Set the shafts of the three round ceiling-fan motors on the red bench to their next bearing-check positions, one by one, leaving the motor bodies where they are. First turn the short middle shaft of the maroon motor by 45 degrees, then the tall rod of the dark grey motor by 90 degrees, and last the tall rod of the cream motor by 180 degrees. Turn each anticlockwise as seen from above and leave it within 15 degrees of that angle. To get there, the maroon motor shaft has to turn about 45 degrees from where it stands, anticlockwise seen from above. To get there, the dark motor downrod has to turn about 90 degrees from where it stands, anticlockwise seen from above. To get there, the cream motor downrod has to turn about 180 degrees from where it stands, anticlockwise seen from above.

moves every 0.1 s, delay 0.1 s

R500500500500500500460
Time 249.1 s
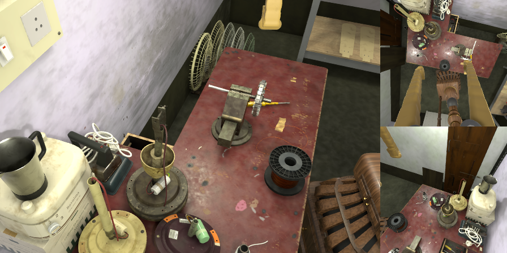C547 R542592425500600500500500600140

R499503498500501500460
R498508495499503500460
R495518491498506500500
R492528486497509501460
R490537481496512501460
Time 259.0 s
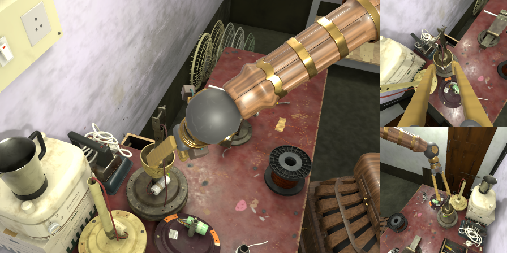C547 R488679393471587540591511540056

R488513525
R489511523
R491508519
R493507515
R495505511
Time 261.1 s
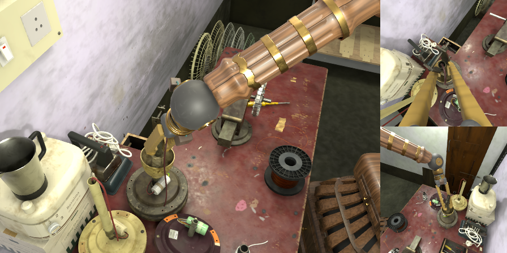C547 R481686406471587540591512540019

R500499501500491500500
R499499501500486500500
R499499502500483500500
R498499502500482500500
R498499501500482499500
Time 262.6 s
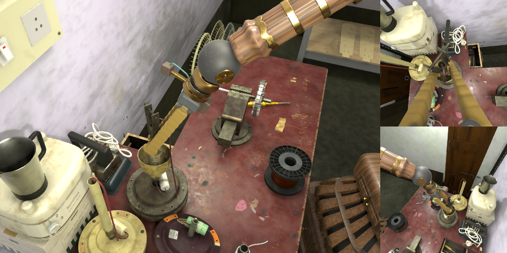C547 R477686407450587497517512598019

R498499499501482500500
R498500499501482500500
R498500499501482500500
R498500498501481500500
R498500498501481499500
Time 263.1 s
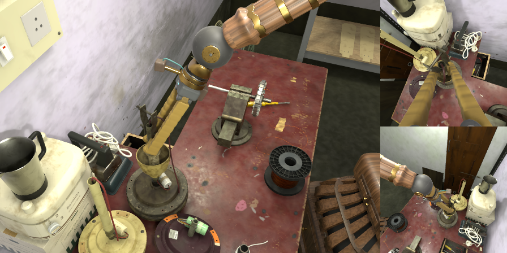C547 R476686407454586480482513597019

R498500498501482499500
R499500498501485500500
R499500499501489500500
R500500499501494500500
hold
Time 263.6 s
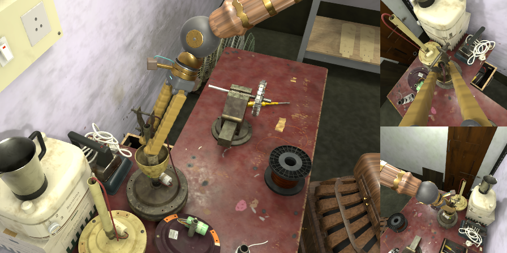C547 R475686406460586469458512590019

hold
R500500500501500500516
hold
hold
hold
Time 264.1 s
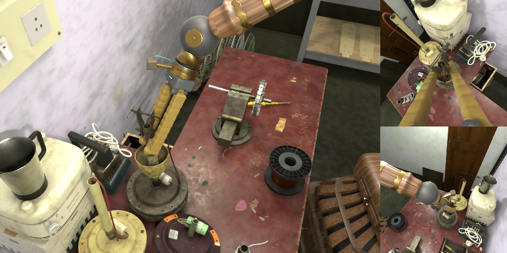C547 R475686406460586469458512590020

hold
hold
hold
hold
R501499500500500500523
R505499502
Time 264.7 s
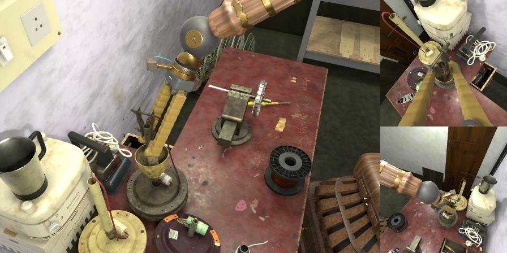C547 R475686406460587470458512590035

R510498505
R520496509500501499500
R529495512500502499500
R536494514501505497500
R538494513501508495500
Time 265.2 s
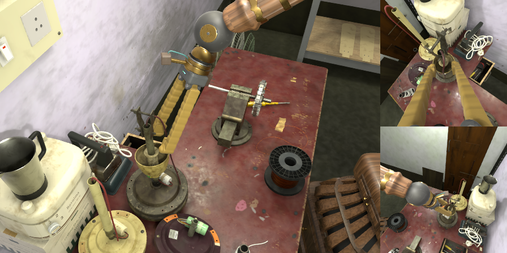C547 R488684411460587472462512592058

R533494503501510494500
R525496489501512493500
R514497472501514492500
R506498459501515491500
R501498453501515491500
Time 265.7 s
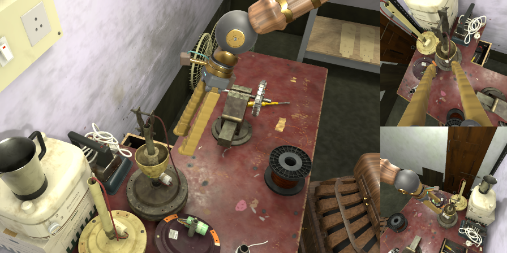C547 R499682402466592482487514598058

R500498451500514492500
R499499450500514492500
R498498451500515492500
R493498453499515492500
R487498456499514492500
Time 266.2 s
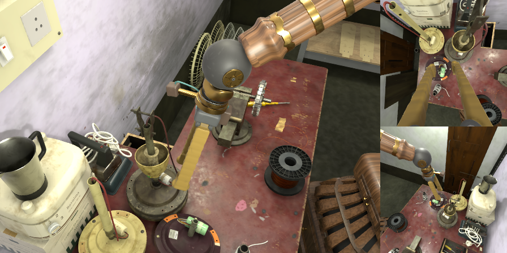C547 R498681375476597493517511598058

R478498460499514492500
R471498463499514493500
R466498465500514493500
R464497467500514493500
R464498471500514493500
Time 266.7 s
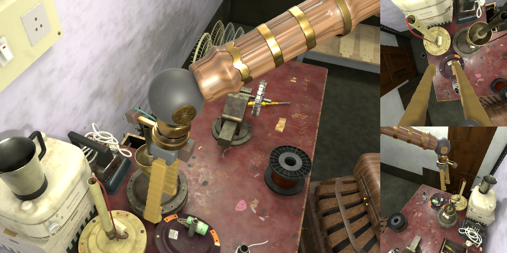C547 R483679354490599499544506590058

R464498476499514494500
R467499484499512495500
R471499493500509496500
R479499501500506497500
R487500505499503499500
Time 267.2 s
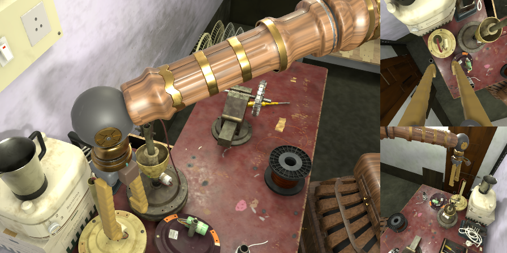C547 R467679347500600501561499579058

R494500505
hold
hold
R500499500500500500500
hold
R499500500
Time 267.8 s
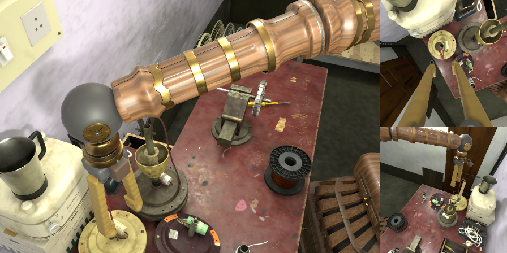C547 R465679348500600500562500579058

R497500503
R494501506500501500500
R489502510500502500500
R484502514500502500500
R480502517
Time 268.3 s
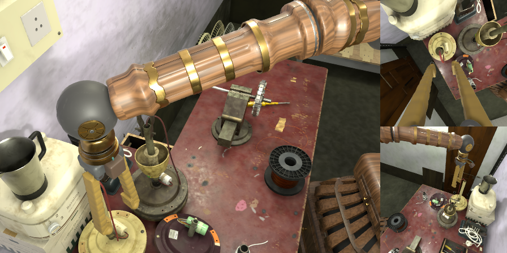C547 R461679352500600500563500578058

R479501517500501500482
R481500516
R484501514
R489500509
R494500505
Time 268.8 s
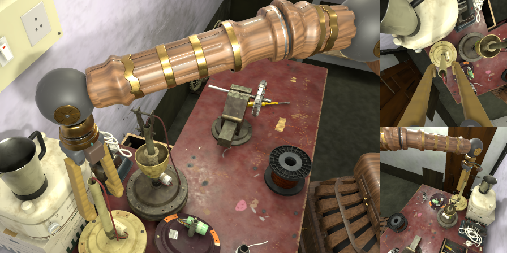C547 R451680360501600500564500577051

hold
R499499501
R500499501500500501460
hold
hold
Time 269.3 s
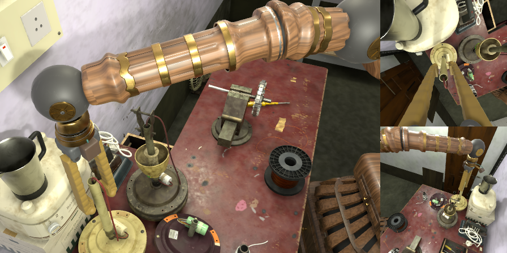C547 R450680361500600500564500577033

hold
hold
hold
hold
hold
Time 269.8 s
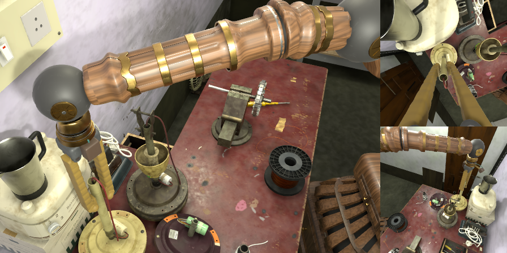C547 R450680360500600500564501577022

R501500500500491499500
R501500500500481500500
R501500500501471500500
R501500500501463500500
R501500500500459500500
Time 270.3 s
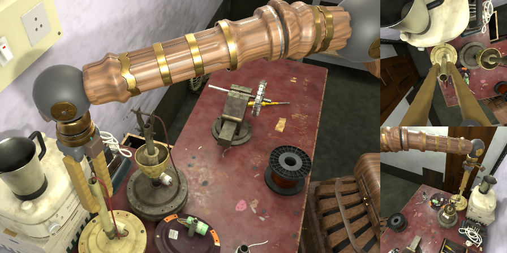C547 R450680360499600500535500594022

R500500500500459499500
R500500500500459499500
R500500500500459500500
R500500500500459500500
R500500500500459500500
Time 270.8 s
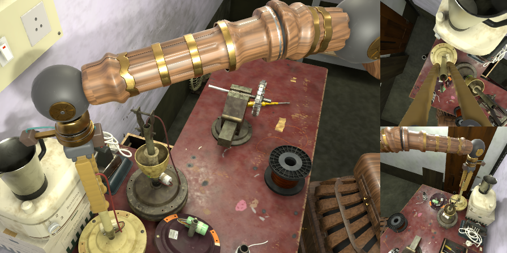C547 R450680360500600500457500590021

R500500500500459500500
R500500500500459500500
R500500500500459500500
R501500500500459501500
R501500500500459501500
